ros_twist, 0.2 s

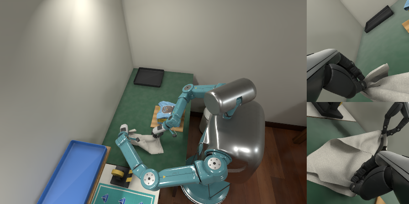R 452 25 40, 6 3 -100, 91 41 6, 0, tips 16 43 122, 21 57 124, 4 55 123. L 649 116 127, 14 -17 -98, -59 78 -22, 0, tips 17 -42 122, 21 -57 125, 4 -53 123. Base. Camera 203 551 1195, 27 -56 -78, -92 -38 -5

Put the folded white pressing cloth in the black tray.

right_twist: {linear: {x: 0.000, y: 0.000, z: 0.000}, angular: {x: 0.00, y: 0.00, z: 0.00}}
right_gripper: {position: 0.000}
right_thumb: {thumb_x: 0.000, thumb_y: 0.000, thumb_z: 0.000}
right_index: {index_x: 0.000, index_y: 0.000, index_z: 0.000}
right_middle: {middle_x: 0.000, middle_y: 0.000, middle_z: 0.000}
left_twist: {linear: {x: 0.036, y: 0.013, z: -0.025}, angular: {x: -0.07, y: -0.05, z: 0.16}}
left_gripper: {position: 0.000}
left_thumb: {thumb_x: 0.000, thumb_y: 0.000, thumb_z: 0.000}
left_index: {index_x: 0.000, index_y: 0.000, index_z: 0.000}
left_middle: {middle_x: 0.000, middle_y: 0.000, middle_z: 0.000}
cmd_vel: {linear: {x: 0.000, y: 0.000}, angular: {z: 0.00}}
